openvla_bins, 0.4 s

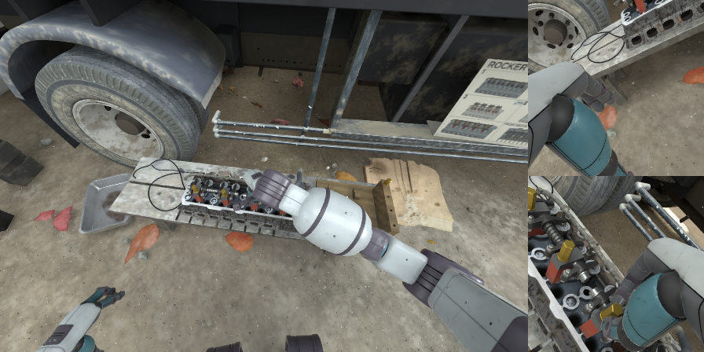R -34 74 760, 1 57 82, -33 -78 54, 6, tips 25 41 152, 24 78 154, 9 56 87. L -431 411 561, 0 57 82, 10 82 -57, 119, tips 21 13 152, 30 -130 154, 6 -130 154. Base. Head -6 55. Camera 1188, 0 -57 -82

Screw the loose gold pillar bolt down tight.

128 128 128 128 128 128 1 120 136 128 136 120 127 128 128 128 128 128 128 128 128 128 255 128 128 128 128 128 128 128 128 128 128 128 128 128 128
